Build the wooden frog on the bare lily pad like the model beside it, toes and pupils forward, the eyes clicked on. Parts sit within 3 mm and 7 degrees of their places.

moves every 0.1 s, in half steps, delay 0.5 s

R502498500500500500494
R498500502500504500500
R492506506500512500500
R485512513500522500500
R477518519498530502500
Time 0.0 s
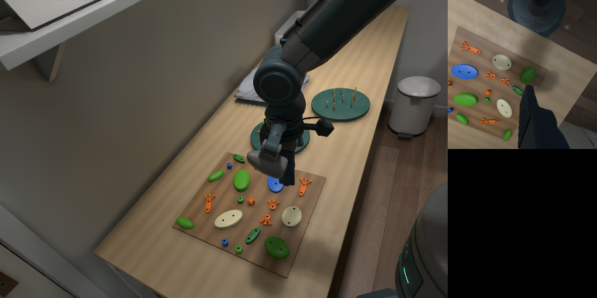C541 R512619353500600500464500407090e579494326

R473522523498536502500
R471524525498540502500
R471524525500540502500
R471522525500540502500
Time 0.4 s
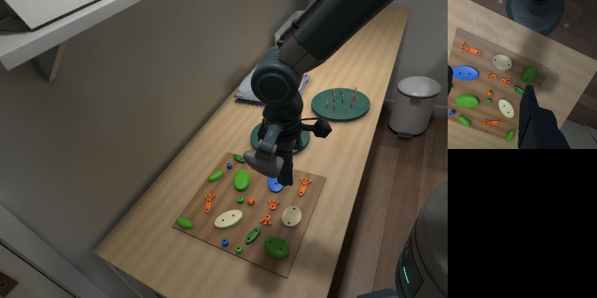C541 R511620354500600500458500409084e578494327

R471522523500540502500
R471524523498540502500
R469524525500540502500
R469524525500538502500
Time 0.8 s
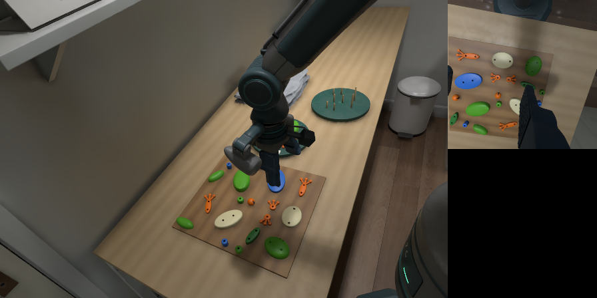C541 R505625359499600498436498423084e571497331

R469522525500538504500
R471522525500540504500
R471522525500540502500
R469524525500540502500
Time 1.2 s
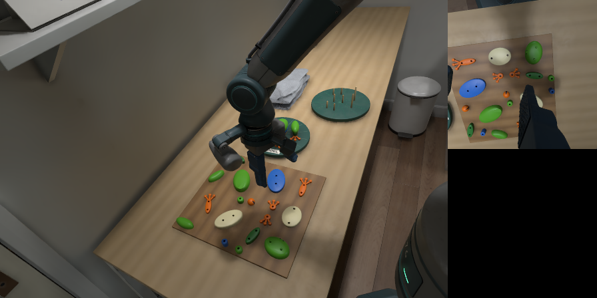C541 R498630365498600498416497445084e563501336

R471524525500540504500
R471524523502540504500
R471522523502538504500
R469524523500538502500
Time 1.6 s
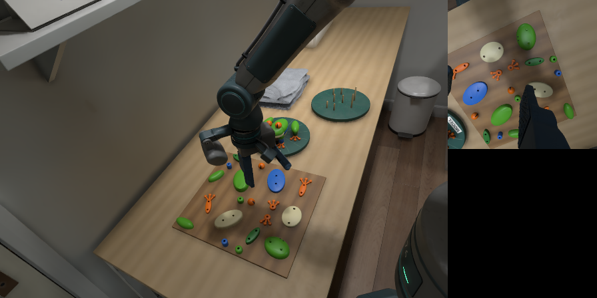C541 R491636370496600499404495471084e557506340

R469522527500540502500
R469522527502540502500
R471522525502540504500
R471524523502540504500
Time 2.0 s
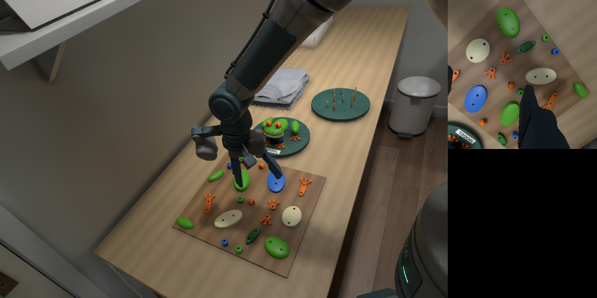C541 R485641376494600500400494500084e551511344

R471524525502538502500
R471522525502538502500
R471522525502540504500
R471522525502540504500
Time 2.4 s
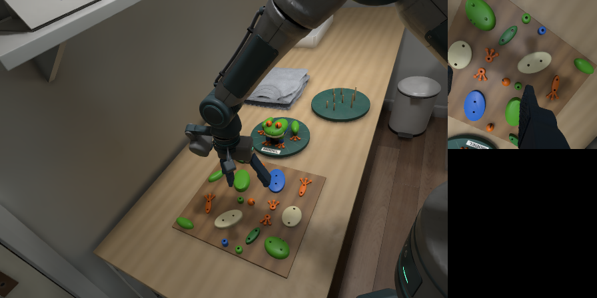C541 R478646382493600502404493529084e545517348

R469524525502540502500
R469524525502540502500
R471524525504540502500
R473522525504538502500
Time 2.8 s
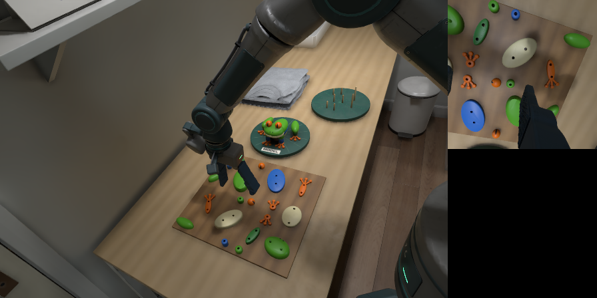C541 R471652387493600505417491555084e539523351

R471522525502538502500
R469522525502540502500
R471524525502540502500
R471524523504540502500
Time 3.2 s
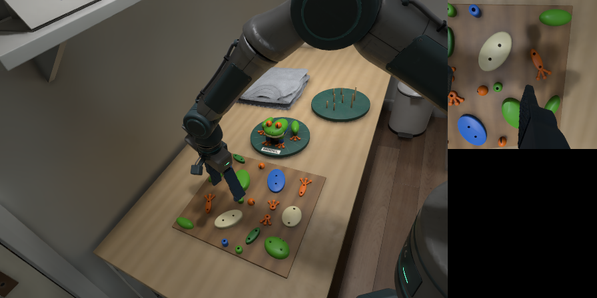C541 R465657393493599508436490576084e534531354

R473522523504538502500
R473520523504538502500
R481518519502530500500
R490516508502522500500
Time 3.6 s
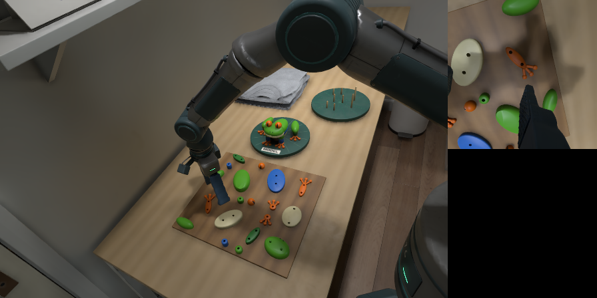C541 R458662399495599511461488591084e529539357

R498510502502512502500
R502502498502506502500
R502498500
R500498500500500500500
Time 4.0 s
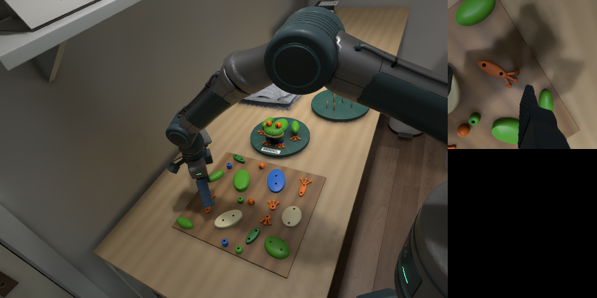C541 R452668404498599514488486598084e524549359

hold
hold
hold
hold
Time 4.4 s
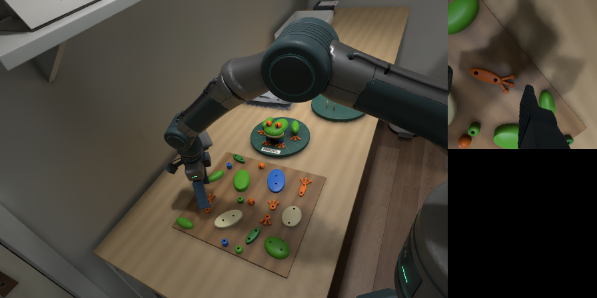C541 R451670405499599514496486599084e522553359

R502496498
R504494496
hold
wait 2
R504508496
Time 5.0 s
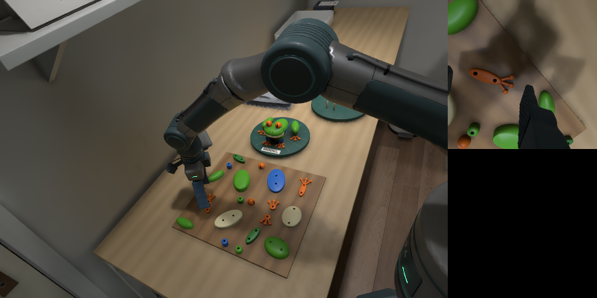C541 R451670405499599514496486599084e522553359

R504520494
R504534494
R502538494
R504534496
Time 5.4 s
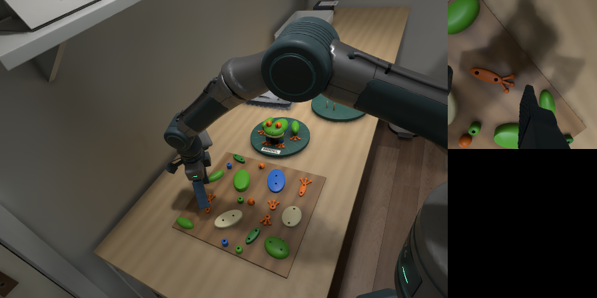C541 R451670404499599514496486599084e522553359

R502526498
R502518498
R502516498
R502508498
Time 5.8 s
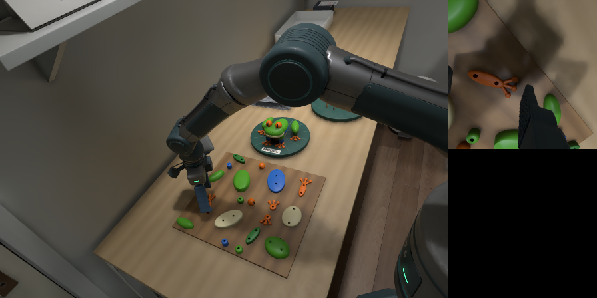C541 R452675404499599514496486599084e521555359

hold
hold
R502500498
R502502498
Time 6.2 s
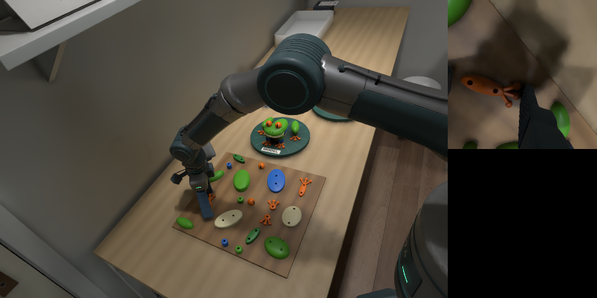C541 R452681403499599514496486599084e520559360

hold
hold
R502502498500500500488
hold
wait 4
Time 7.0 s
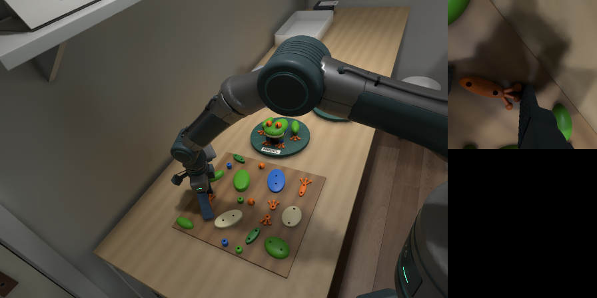C541 R452682403499599514496486599084e520560360

hold
hold
R506476504502496500500
R512450507502488500500
R525434513502474502500
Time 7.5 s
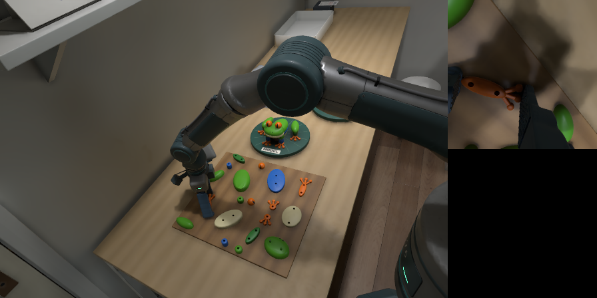C541 R451682403499599513496487599075e520560360

R537440518500460500500
R545450528500452500500
R552458532500450500500
R558464533500450500500
R558464531500448498500
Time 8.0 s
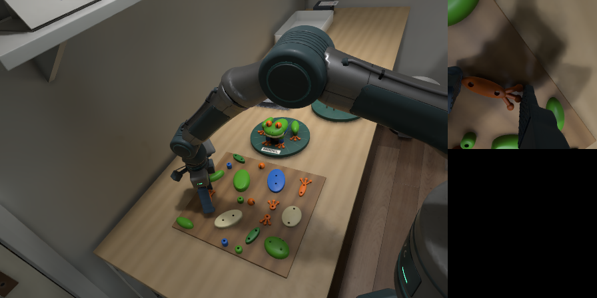C541 R453676404498599514490486598075e521556360

R558466531500448498500
R558466531498450500500
R560468533498450500500
R560468533500448500500
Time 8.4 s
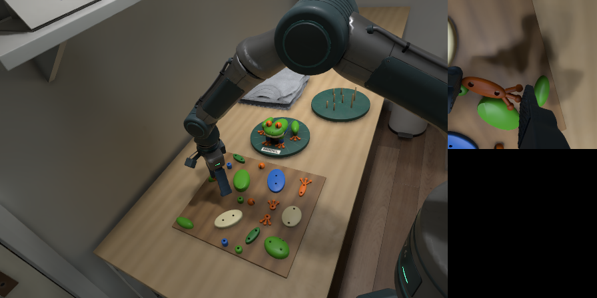C541 R463666410493599513457485589075e529544363

R560470533500448500500
R560470531500450500500
R560472533500450498500
R560476533500448498500
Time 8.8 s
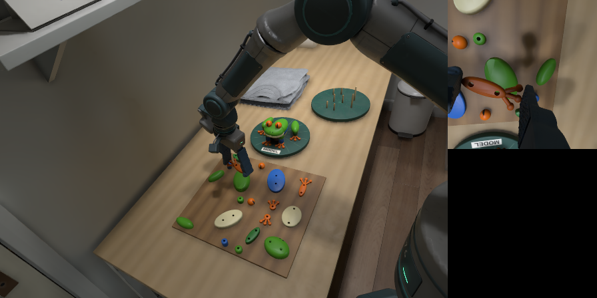C541 R475660417489599509428486568075e538535367

R562480533500448500500
R564484533500448500500
R566486533500450500500
R564490535500450500500
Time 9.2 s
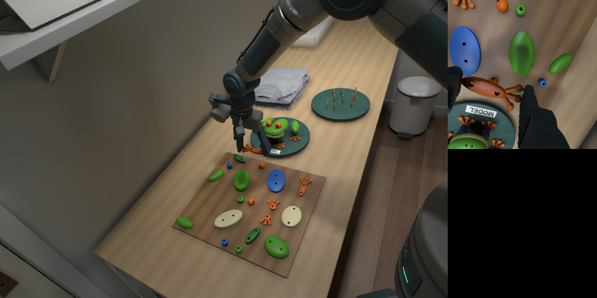C541 R487654425486599505408485537075e547529371

R564494535500450500500
R566496535500448500500
R566496535502448500500
R566496535502448500500
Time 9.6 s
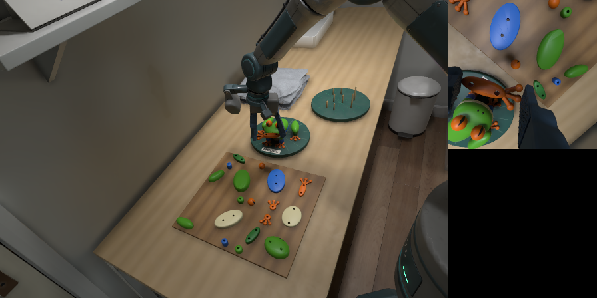C541 R500650432485599500401485500075e555526376

R566498533500450498500
R566498535500450498500
R566498535500448500500
R566496535500448500500
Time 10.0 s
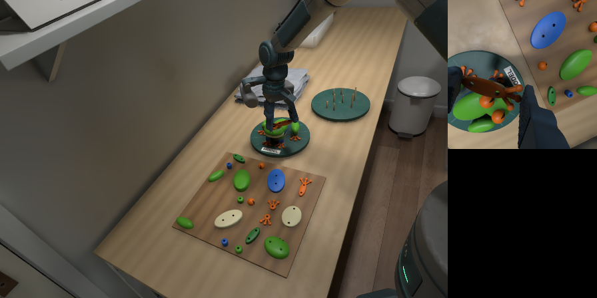C541 R512650439486599495406485469075e562527381

R566498533500450500500
R566498535500450500500
R566498535502450500500
R566498535502448500500
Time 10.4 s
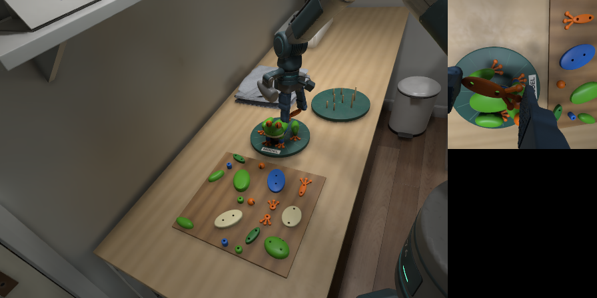C541 R527650448489599490427486433075e568529387

R566498535500448500500
R566500535500450500500
R566500535500450500500
R566500535502450500500
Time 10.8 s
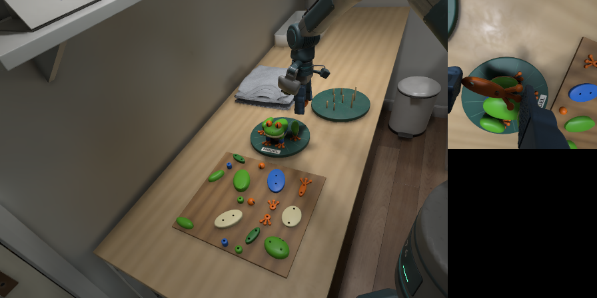C541 R540650456493599487456485411075e574532392

R566504537502450498500
R566506535502448498500
R566508535500448500500
R566508535500450500500
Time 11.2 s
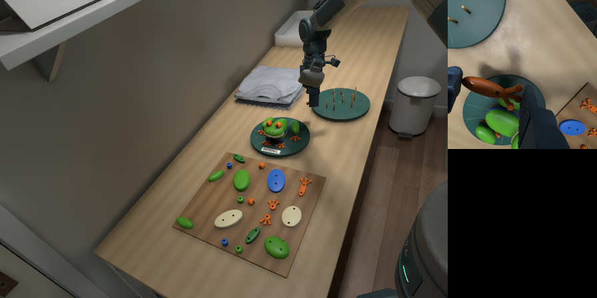C541 R554650464498599485491485401075e580535396

R566512535500450500500
R562518533502450500500
R556528531502450500500
R547538526502452500500
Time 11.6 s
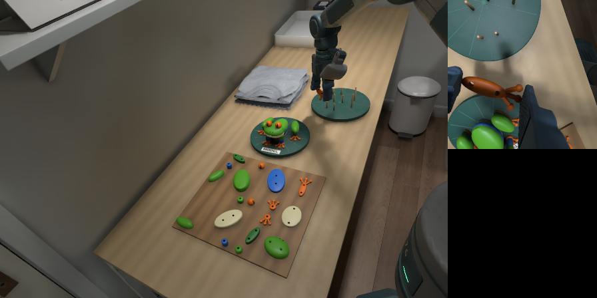C541 R568652472504599486528485405075e585540401

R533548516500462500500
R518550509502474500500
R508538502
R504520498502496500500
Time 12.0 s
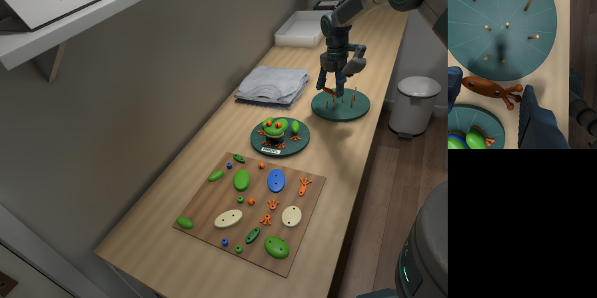C541 R581655480508599488560486421075e590545405

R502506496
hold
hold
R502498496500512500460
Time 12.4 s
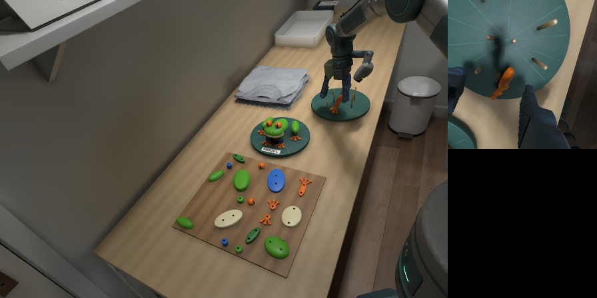C541 R587666484511599490578486439072e592552409

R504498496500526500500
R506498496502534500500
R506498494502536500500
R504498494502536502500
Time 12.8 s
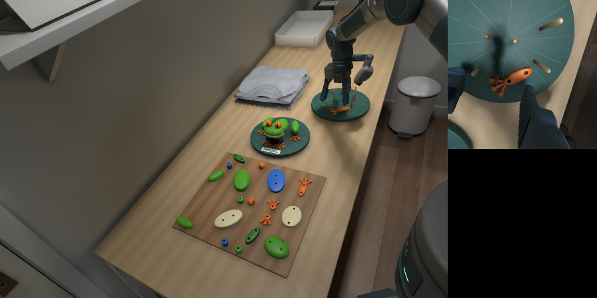C541 R587667483511599491578486439072e592554409

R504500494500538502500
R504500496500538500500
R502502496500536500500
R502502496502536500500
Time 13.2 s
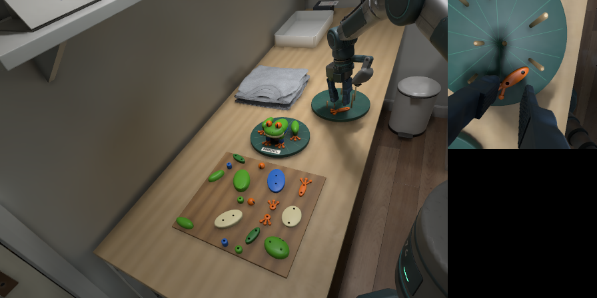C541 R587668483509599490565486426032e593554410

R502502496502536500500
R502502496502536500500
R502504498502536500500
R502514498500526500500
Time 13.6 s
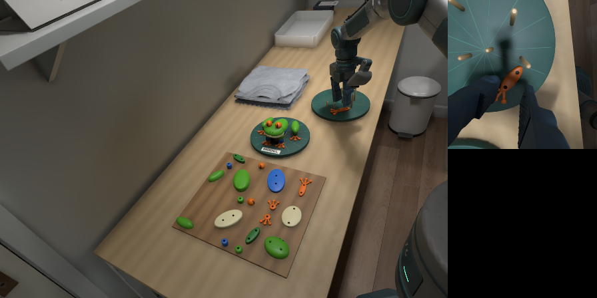C541 R588668483505599488543487411032e595555410

R500524496500514500500
R500530496500506500500
R500526498
R502522498
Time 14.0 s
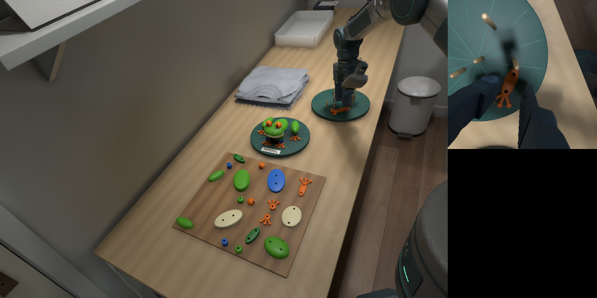C541 R588670482502599488518488402032e596555410

R502516496
R502506490
R501500486
R501496484
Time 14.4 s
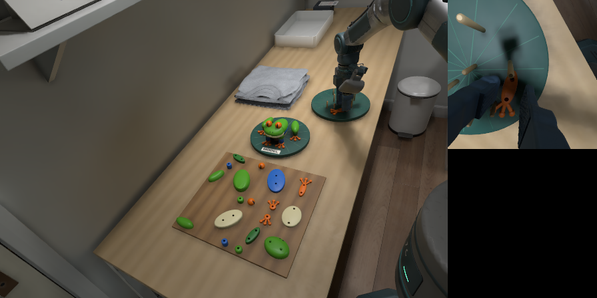C541 R588675482501599488508488401032e596558411

R501496482
R501496482
R503498482
R503496482
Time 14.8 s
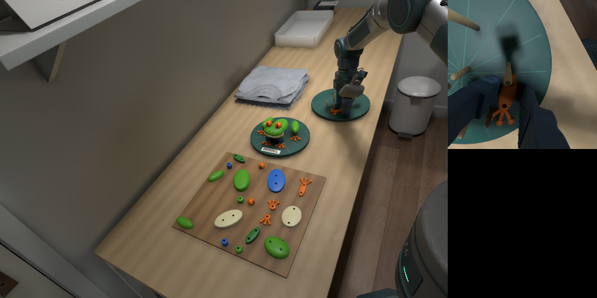C541 R588678482501599488508488401032e596560412

R503494484
R502484492
R500472500
R500456502
